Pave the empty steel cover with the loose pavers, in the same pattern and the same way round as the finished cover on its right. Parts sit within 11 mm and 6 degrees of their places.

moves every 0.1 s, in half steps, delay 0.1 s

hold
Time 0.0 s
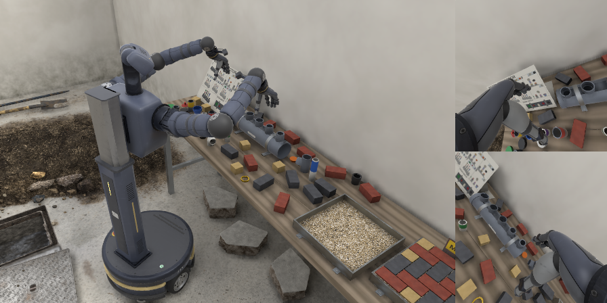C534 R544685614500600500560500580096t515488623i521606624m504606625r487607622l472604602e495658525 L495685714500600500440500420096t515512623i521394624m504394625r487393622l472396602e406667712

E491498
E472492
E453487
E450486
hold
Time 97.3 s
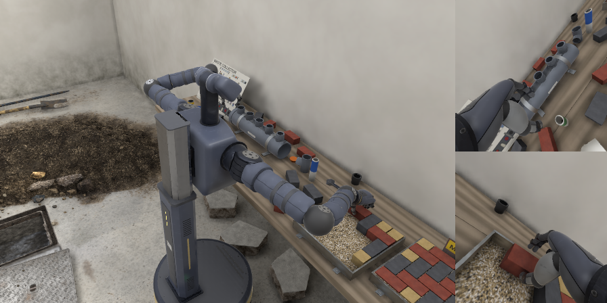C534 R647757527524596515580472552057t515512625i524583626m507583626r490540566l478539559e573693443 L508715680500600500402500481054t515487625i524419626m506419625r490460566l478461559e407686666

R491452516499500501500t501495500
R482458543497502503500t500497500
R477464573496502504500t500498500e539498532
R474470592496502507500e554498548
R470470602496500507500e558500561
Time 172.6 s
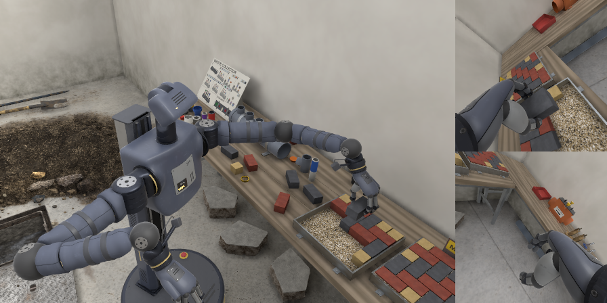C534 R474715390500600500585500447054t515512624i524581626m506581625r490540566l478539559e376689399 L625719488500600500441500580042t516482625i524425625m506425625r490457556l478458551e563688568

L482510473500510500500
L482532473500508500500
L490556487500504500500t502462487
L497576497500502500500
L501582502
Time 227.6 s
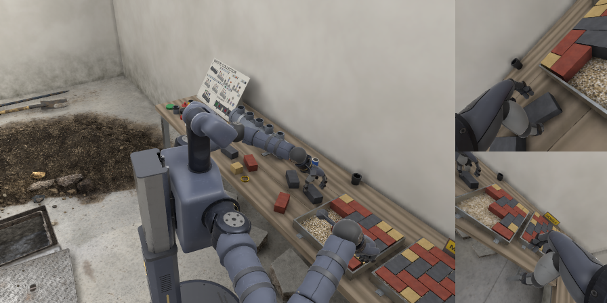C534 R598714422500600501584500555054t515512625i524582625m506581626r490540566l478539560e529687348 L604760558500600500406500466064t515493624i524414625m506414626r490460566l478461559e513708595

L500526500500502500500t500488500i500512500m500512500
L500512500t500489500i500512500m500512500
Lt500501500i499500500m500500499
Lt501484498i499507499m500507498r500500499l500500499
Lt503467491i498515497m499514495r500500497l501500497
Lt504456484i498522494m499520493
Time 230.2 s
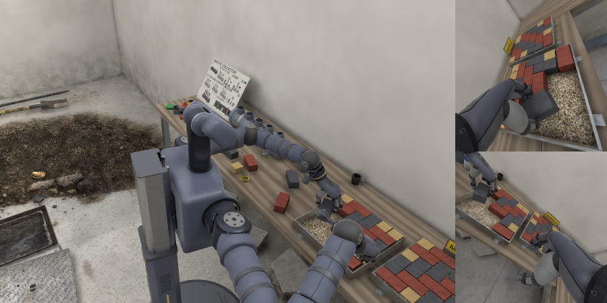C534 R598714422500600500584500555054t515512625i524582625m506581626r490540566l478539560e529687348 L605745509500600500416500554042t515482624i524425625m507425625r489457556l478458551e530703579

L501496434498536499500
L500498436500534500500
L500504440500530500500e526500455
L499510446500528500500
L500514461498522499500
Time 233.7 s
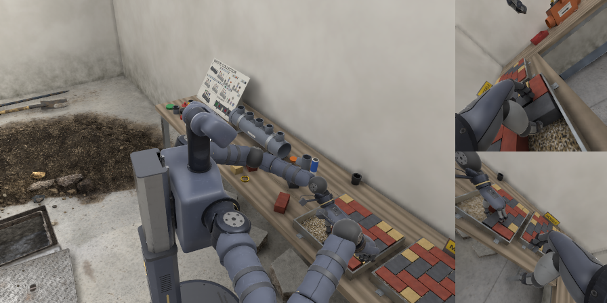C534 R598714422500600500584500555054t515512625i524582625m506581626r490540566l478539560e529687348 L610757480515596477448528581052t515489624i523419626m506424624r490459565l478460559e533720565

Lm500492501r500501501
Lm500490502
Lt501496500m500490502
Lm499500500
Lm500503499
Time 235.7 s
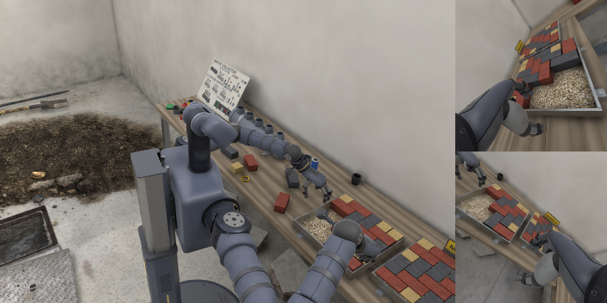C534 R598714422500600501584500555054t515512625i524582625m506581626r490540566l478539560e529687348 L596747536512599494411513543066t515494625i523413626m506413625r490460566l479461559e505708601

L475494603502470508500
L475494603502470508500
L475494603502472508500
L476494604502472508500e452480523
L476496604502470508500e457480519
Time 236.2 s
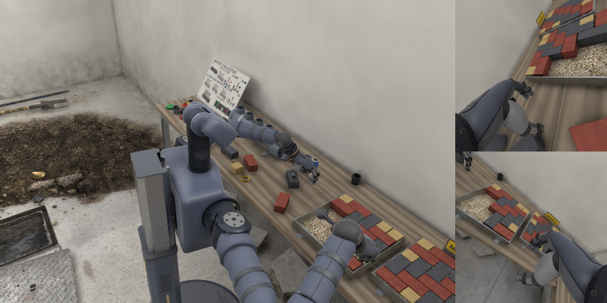C534 R598714422500600501584500555054t515512625i524582625m506581626r490540566l478539560e529687348 L589745564506600498402506517066t515494625i523413626m506413625r490460566l479461559e491704608

L479504596502472508500e461486515
L482528575501478505500
L486548552501486505500
L493552528501492503500
L497540512
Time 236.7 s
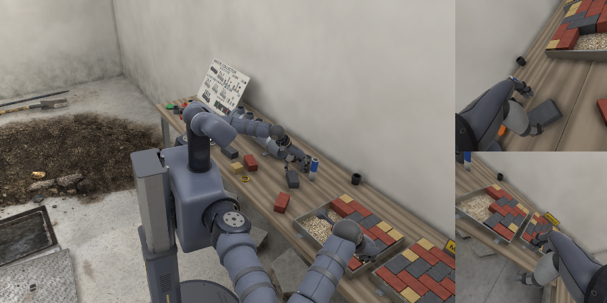C534 R598714422500600501584500555054t515512625i524582625m506581626r490540566l478539560e529687348 L584752584500600500400500497066t515494625i523413626m506413625r490460566l479461559e484705610

L499522502
L500506500
hold
hold
L501520498
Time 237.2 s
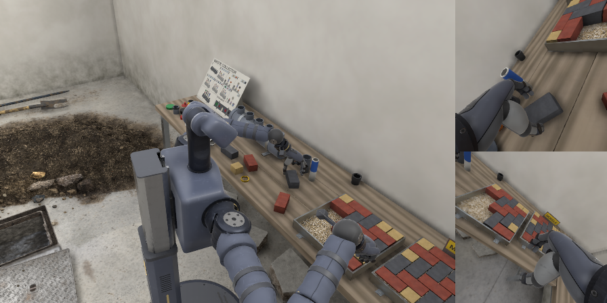C534 R598714422500600501584500555054t515512625i524582625m506581626r490540566l478539560e529687348 L584756585500600500400500497066t515494625i523413626m506413625r490460566l479461559e483706610

L501540498t500497500i500503500m500504500
L500540500t500490500i500511500m500512500
L500526500t500489500i500511500m500512500
L500512500t499490500i500511500m500512500
Lt499490500m500505500
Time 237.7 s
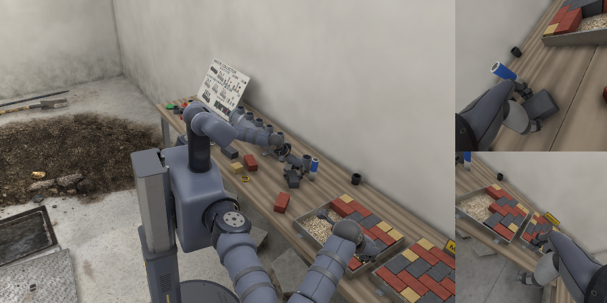C534 R598714422500600501584500555054t515512625i524582625m506581626r490540566l478539560e529687348 L584764585500600500400500497046t515485625i524424626m506424626r490460566l479461559e484709609

Lt500495499i500503499m500504499r500500499
Lt502477495i499511498m500511496r500500498l500500498
Lt504461487i498519495m500519493r500500497
Lt504457484i498522494m499521492r500500497l501500497
L500496500t504455483i498525493m499524491r500500497
L501476498t504456483r500500497l501499498
L503452495r500500497l500500498
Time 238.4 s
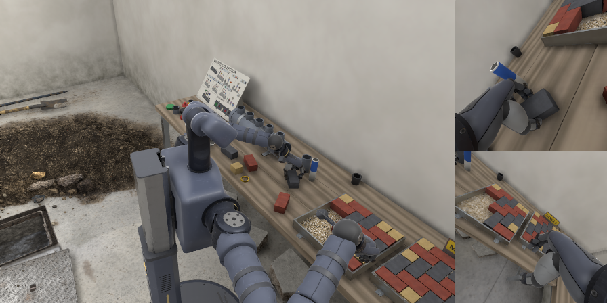C534 R598714422500600501584500555054t515512625i524582625m506581626r490540566l478539560e529687348 L584764585500600500400500497042t515482625i524425625m506425625r490460562l479461556e483709610

L505424491500504500500t504457483i497524493r500500497l500500498
L506410485500508500500t504459485i497522494m499523492r500500497l500500498e514464504
L518424462500518500500t504461486m499521492l500499498
L528454435500528500500t504462487i498521495m499521493r500499498l500499498
L536480422500534500500t503463488i498520495m499520493
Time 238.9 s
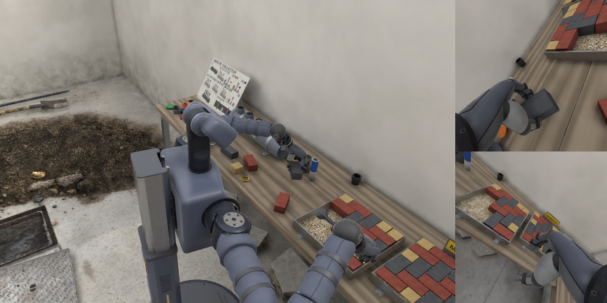C534 R598714422500600500584500555054t515512625i524582625m506581626r490540566l478539560e529687348 L587746579500600500400500507042t516483625i524426625m507426625r490460558l479460553e489703609

L538492418500536500500r500499499l500499499
L537498417500538500500t503464488r500499499
L535498416500538500500l500499499
L534498418498536499500m499519494r499499499e559502467
L537498417498536499500t503463488r499498499e562498462
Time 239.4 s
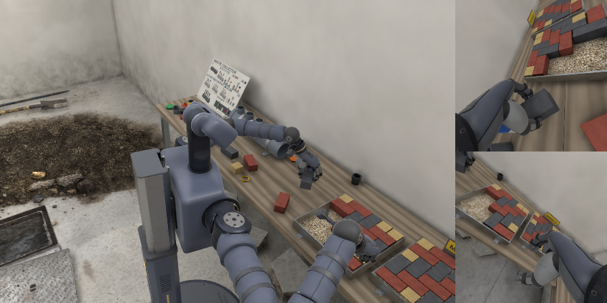C534 R598714422500600500584500555054t515512625i524582625m506581626r490540566l478539560e529687348 L597745557499600500408499540042t516483624i524426625m507426625r490459557l478459551e506704601

L537496417500536500500
L537496417500538500500
L536498419500538500500
L536500419499536497500
L533504424499534497500
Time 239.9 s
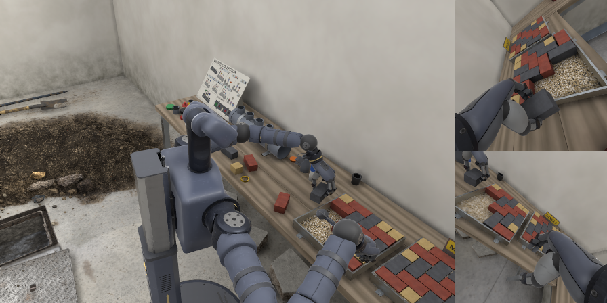C534 R598714422500600500584500555054t515512625i524582625m506581626r490540566l478539560e529687348 L607745534499600500428499569042t516483625i524426625m506426626r490457556l478458551e523706587

L527510433500530500500
L521514448500522500500
L514516464500516500500
L507510483
hold
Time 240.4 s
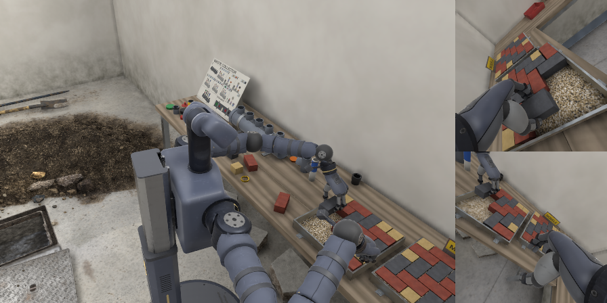C534 R598714422500600501584500555054t515512625i524582625m506581626r490540566l478539560e529687348 L613749520499600500445499583042t516483625i524426625m506426626r490457556l478458551e532708575

L499498502499500497500
hold
hold
L500510500
L500526500e498508499
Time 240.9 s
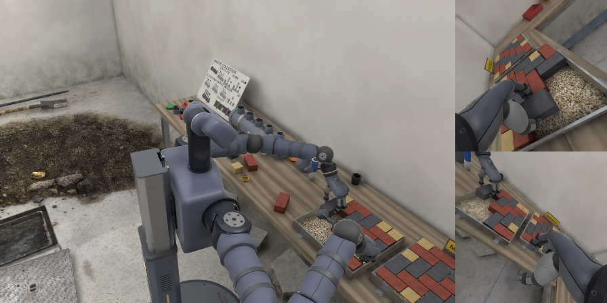C534 R598714422500600501584500555054t515512625i524582625m506581626r490540566l478539560e529687348 L613750520500600500445500584042t516483625i524426625m506426626r490457556l478458551e531709575

L500536500e499510497
L502534501
L500530500
L499528502t502472493i499515497m499515495
L499518502t501490499i500505500m500505499
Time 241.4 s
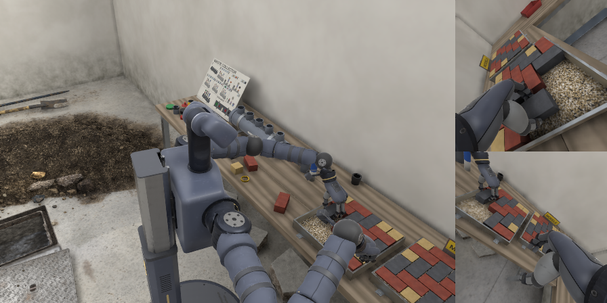C534 R598714422500600501584500555054t515512625i524582625m506581626r490540566l478539560e529687348 L614759520500600500445500584042t516483625i524426625m506426626r490457556l478458551e531713574

L500508500t500501500i500499500m500499500
Lt500502500i500498500m500498500
L500502500498502499500t500502500i500497500m500497500
L499496502488502493500t500503500i500496500m500496500
L499488502476500486500t500505500i500494500m500494500r500502503l500501501
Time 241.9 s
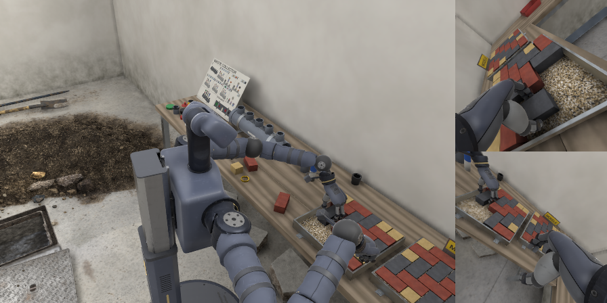C534 R598714422500600501584500555054t515512625i524582625m506581626r490540566l478539560e529687348 L614761520501600498446502584049t516487625i524423626m506423626r490457556l478458551e530714575

L499484502470500480500i500497500m500494500r500502506l501502505
L501486498470500480500t499500500m500498500r500502506l500501504
L507492488481500489500t499498500r500500503l501501506
L517498475493500496500t499496500r500500502
L518500469t499495500r500500502l501501504
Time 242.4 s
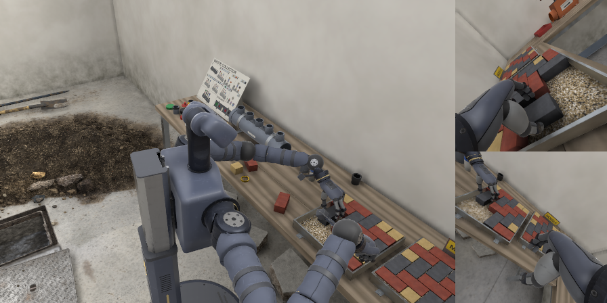C534 R598714422500600500584500555054t515512625i524582625m506581626r490540566l478539560e529687348 L615757518515596477448527581058t515492625i524419626m506418626r490460562l478460557e525722577

L514500476t500494500r500501503l500500502
L508500486r500500502
Lt500495499m500493501r500500502
Lt500495499m500491502
Lm500495501
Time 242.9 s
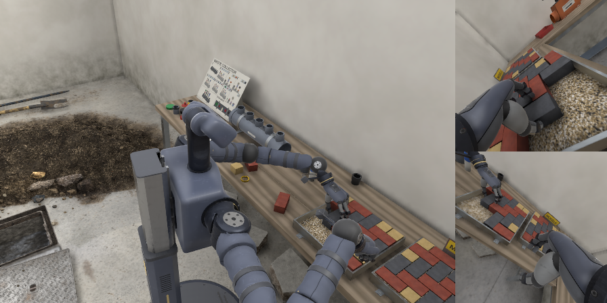C534 R598714422500600500584500555054t515512625i524582625m506581626r490540566l478539560e529687348 L618757514515596477448528581054t515488624i524419626m506419625r490460566l478461559e527721574

hold
hold
L499476502t501500500i500495500m500495500
L494456506500498500500t501503500i500494499m500492499e498474520
L478456526502492501500t501505500m500496499
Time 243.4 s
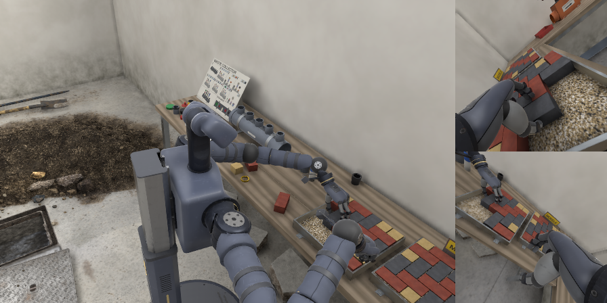C534 R598714422500600501584500555054t515512625i524582625m506581626r490540566l478539560e529687348 L618754514515596477448528581058t515488624i524416626m506413626r490460566l478461560e527719576

L459474550502484504500i500498500m500501500
L445486570504476505500t500504500
L436496578504474505500
L433500579504472505500
L434500577504472505500e420482567
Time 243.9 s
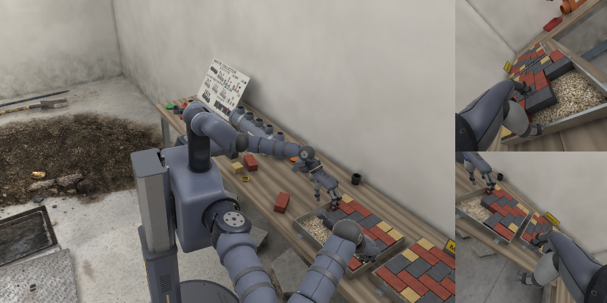C534 R598714422500600501584500555054t515512625i524582625m506581626r490540566l478539560e529687348 L605749530516597483433524570066t515494624i524413625m506413626r490460566l478461560e510716595

L436500578504472505500
L435500580504472505500
L435500580503474506500
L435500580503474506500
L435500580503472506500
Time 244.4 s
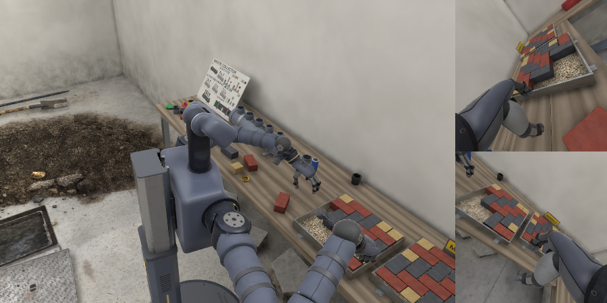C534 R598714422500600501584500555054t515512625i524582625m506581626r490540566l478539560e529687348 L587749552515598490416518551066t515494624i524413625m506413626r490460566l478461560e488711608

L435500580503472506500
L435500580502472508500
L436500578502472508500
L436500578503472506500e422466510
L435500580503472506500e420464507
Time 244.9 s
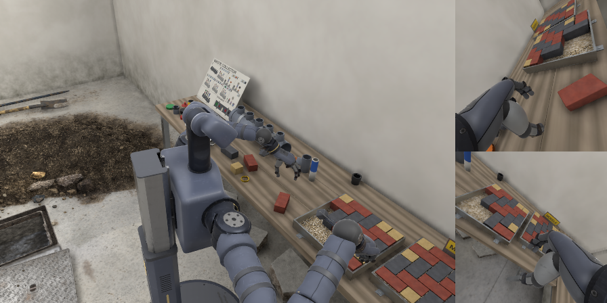C534 R598714422500600501584500555054t515512625i524582625m506581626r490540566l478539560e529687348 L569749574511599496404512527066t515494624i524413625m506413626r490460566l478461560e465704613

L437500581500472507500e425462502
L435502580500474507500e428464497
L437500581500474507500
L435500580500472507500
L435500580500472507500
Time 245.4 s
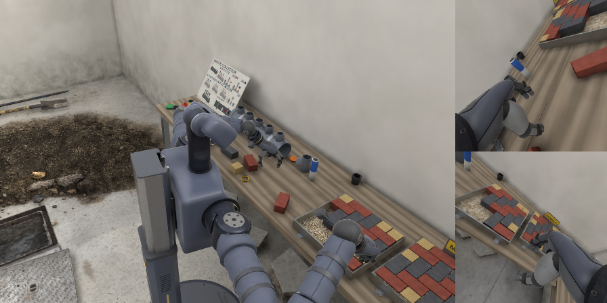C534 R598714422500600501584500555054t515512625i524582625m506581626r490540566l478539560e529687348 L552749596506600499400506502066t515494624i524413625m506413626r490460566l478461560e445695612

L436504578500472507500
L444512572500474507500
L452520562500478504500
L465528544500486504500
L478528526501492503500
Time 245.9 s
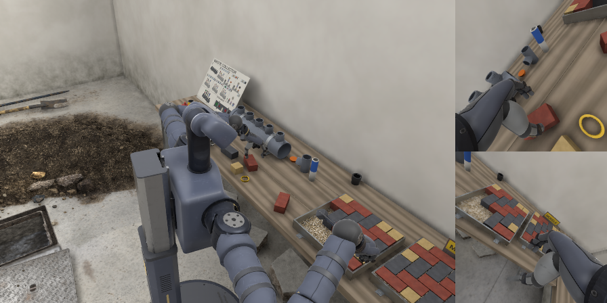C534 R598714422500600501584500555054t515512625i524582625m506581626r490540566l478539560e529687348 L536753615501600500402501478066t515494624i524413625m506413626r490460566l478461560e433689609

L490518513
L498506503500498500500
hold
hold
L500522500
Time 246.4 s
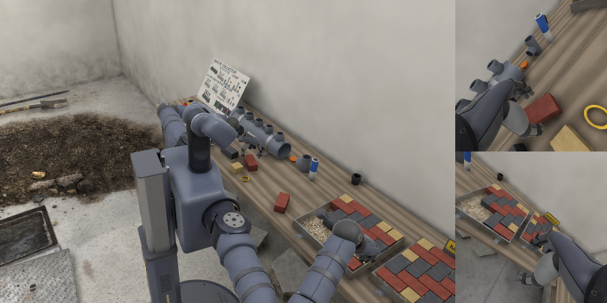C534 R598714422500600501584500555054t515512625i524582625m506581626r490540566l478539560e529687348 L534756617500600500403500476066t515494624i524413625m506413626r490460566l478461560e433689608

L502540501500502500500t500494501i500504500m500504500
L502540501t500487501i500512500m500512500
L499526502t500487500m500512500
L500512500t500490500i500512500m500513500
Lt500499499i500501500m500501499
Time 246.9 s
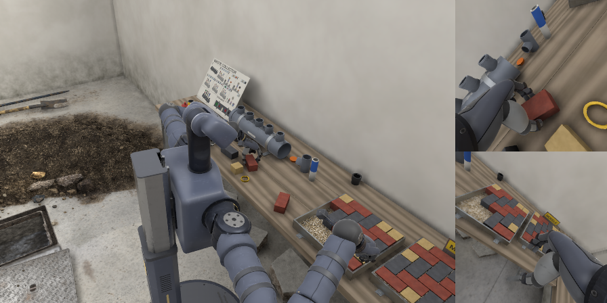C534 R598714422500600500584500555054t515512625i524582625m506581626r490540566l478539560e529687348 L535763617500600500403500477046t515484625i524423626m506423626r490460566l478461560e435690609

L500502500t501482496i499508498m500508497r500500498l501500498
Lt503465489i498516496m500515494r500500497
Lt504457485i498520495m499519493r500500497l501500497
Li498520495m499519493r500500497
L501496498t504456484i497524494m499523492r500500497l500500498
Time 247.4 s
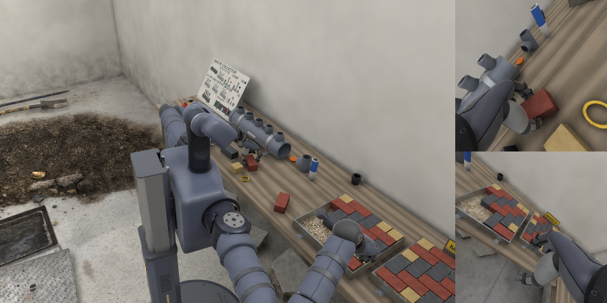C534 R598714422500600501584500555054t515512625i524582625m506581626r490540566l478539560e529687348 L534764617500600500403500477042t515482624i524425625m506425625r490460563l479461557e435690609

L504480493r500500497l500500498
L510460483500498500500r500500497l500500498
L521446464
L530444444500496500500t504457484i499522494m500521493r500499497l500499498
L541458425500494500500
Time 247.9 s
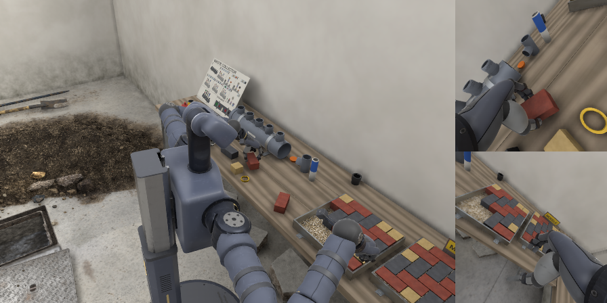C534 R598714422500600500584500555054t515512625i524582625m506581626r490540566l478539560e529687348 L538756612500600500403500475042t515482624i523425625m506425625r490460559l479460554e436691610

L547474412500492500500t504459485i498521494m499520493l500499498
L550484406500492500500t504460486i497520495r500499499
L550486406500492500500t504461486m499519493l500499499
L550486406500492500500t504461487r500499499l500499499e592538509
L550486406500494500500r500499499e600538503
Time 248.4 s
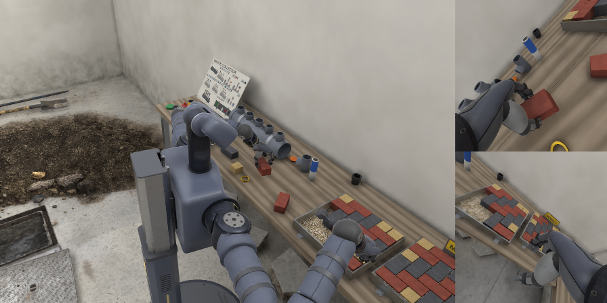C534 R598714422500600500584500555054t515512625i524582625m506581626r490540566l478539560e529687348 L550750588500600500405499468042t515482624i523425625m506425625r490459557l478459552e455700613

L550488406500494500500e610538494
L550488406500492500500e613534489
L550490406500492500500e616530479
L550490406500494500500e619528467
L548492405500494500500e618526455
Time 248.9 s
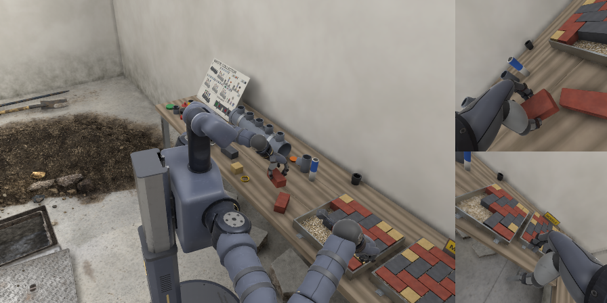C534 R598714422500600500584500555054t515512625i524582625m506581626r490540566l478539560e529687348 L564748563499600500408499462042t515482624i523425625m507425625r490458556l478458551e486710609

L548494405500492500500e612522450
L550494406501492498500e609514440
L550492406501492498500e604510433
L548494405500494500500e596508426
L548494405500494500500e590502420
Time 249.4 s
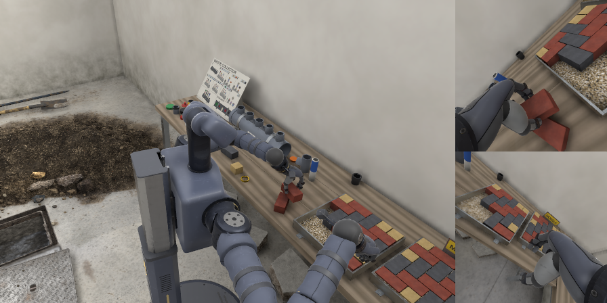C534 R598714422500600500584500555054t515512625i524582625m506581626r490540566l478539560e529687348 L577747537500600500411500455042t515482624i523425625m507425625r490458556l478458551e515714592

L548494405500492500500
L549492408500492500500
L549492408500494500500e567482412
L547494407498494499500e562450421
L543500414499492497500e553446424
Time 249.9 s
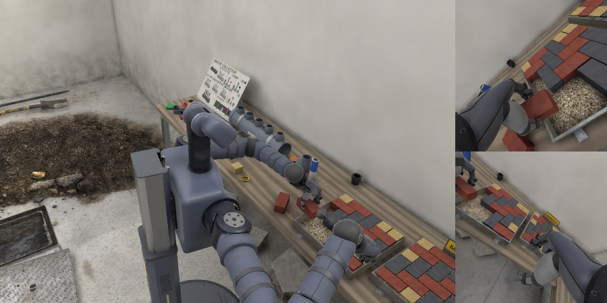C534 R598714422500600500584500555054t515512625i524582625m506581626r490540566l478539560e529687348 L591746512499600500414499449042t515482624i523425625m507425625r490458556l478458551e535709569

L538506427e539474425
L528512444500496500500e523498440
L519514463e513506457
L510510483498498499500e505506480
Le501504494
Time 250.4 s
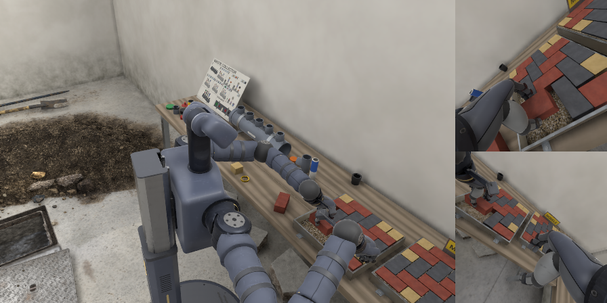C534 R598714422500600500584500555054t515512625i524582625m506581626r490540566l478539560e529687348 L599749496499600500416499446042t515482624i524425625m507425625r490458556l478458551e541707554

hold
L497496501
L497498501
L500510500
L500526500500498500500t505462487m499519494r499499500
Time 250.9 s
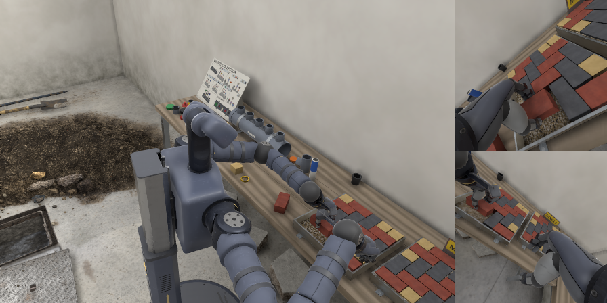C534 R598714422500600501584500555054t515512625i524582625m506581626r490540566l478539560e529687348 L599749496500600500416500445042t515482624i523425625m507425625r490458556l478458551e541708555

L501534498
L501536498
L502532497
L502528497t502470492i499515497m499514496e500510493
L499518497t500490499i500505500m500505499e500504496
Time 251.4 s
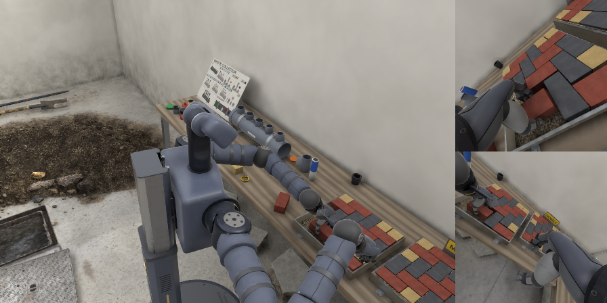C534 R598714422500600501584500555054t515512625i524582625m506581626r490540566l478539560e529687348 L600759496500600500417499445042t516483624i523425625m506425625r490457556l478458551e540712553

L498508499t500501500i500499500m500499500
L498504499t500502500i500498500m500498500
L500502500501500498500t500503500i500497500m500497500
L500496500510500487500t500503500i500496500m500496500
L498488499517502475500t500506500i500494500m500494500r500500503l500500502
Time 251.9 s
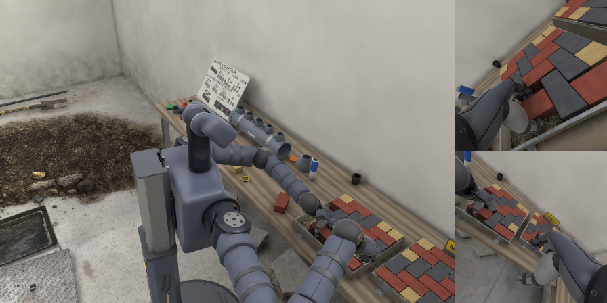C534 R598714422500600501584500555054t515512625i524582625m506581626r490540566l478539560e529687348 L600761495501600501417502445049t516486625i524422626m506422626r490457556l478458551e540713553

L498486499520502470500t499503500i500497500m500496500r500501504l500501504
L501486503519502472500t499501500m500499500r500502507l501503504
L513490510513500482500t499498500i500501500l501502505e498512496
L525496517r500499503l500500503
L528500519t500495500r500500502l500500503
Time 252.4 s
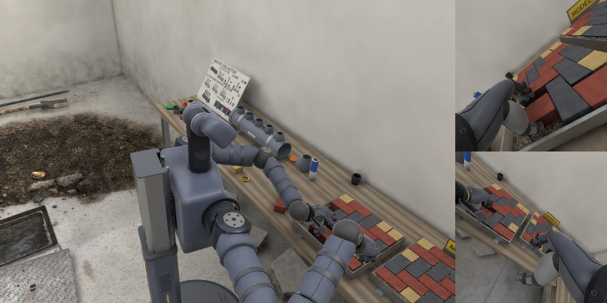C534 R598714422500600501584500555054t515512625i524582625m506581626r490540566l478539560e529687348 L602757497523596515419527448058t515492625i524418626m506418626r490459563l478461557e540713552

L523500516t500495500r500500502
L513500510t500495499
Lm501494501r500501501l501500501
Lt500495500r500501501
Lt500495500
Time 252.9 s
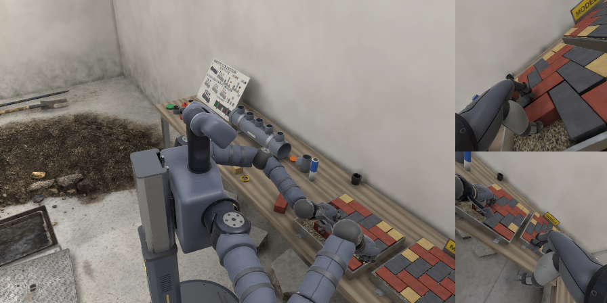C534 R598714422500600501584500555054t515512625i524582625m506581626r490540566l478539560e529687348 L606757499523596515419527448055t515489624i524419626m506419625r490459566l478461559e540713552

hold
Lm500501500
hold
L500496500t500502500i500495500m500496500
L497476498t500504500i500494500m500494500
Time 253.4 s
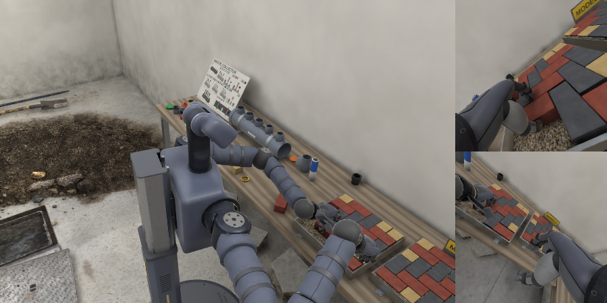C534 R598714422500600501584500555054t515512625i524582625m506581626r490540566l478539560e529687348 L606757499523596515419527448055t515487624i524418626m507417625r490460566l479461559e540713552

L491456504t500505500
L477456528500496500500t500505500m500498500
L462468557499492502500e485484558
L449484579498490503500e474494573
L442494591498488503500e463500583
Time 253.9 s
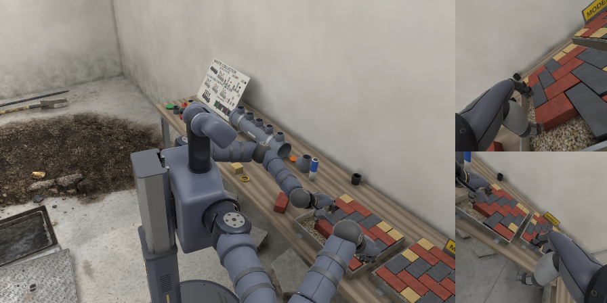C534 R598714422500600501584500555054t515512625i524582625m506581626r490540566l478539560e529687348 L599748510521596515422526444066t515493624i524413626m507412625r490460566l479461559e537709563

L439498594498486503500e456504583
L439498594498486503500e451504580
L439500594498486503500e444502581
L438500596498486503500e439498578
L439500594497486505500
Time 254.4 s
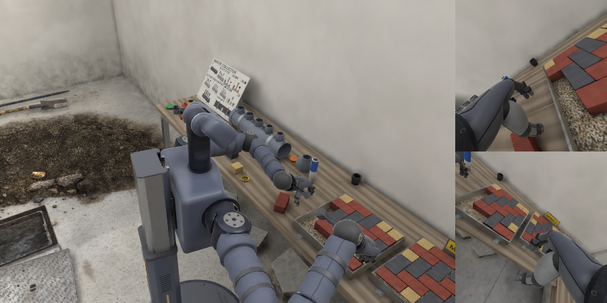C534 R598714422500600501584500555054t515512625i524582625m506581626r490540566l478539560e529687348 L582748535517597515429523434066t515493624i524413626m507412625r490460566l479461559e523710585

L439500594498486503500
L437500593498486503500
L437500593498486503500e414488564
L437498593498486503500e410480559
L437498593498486503500e402482554
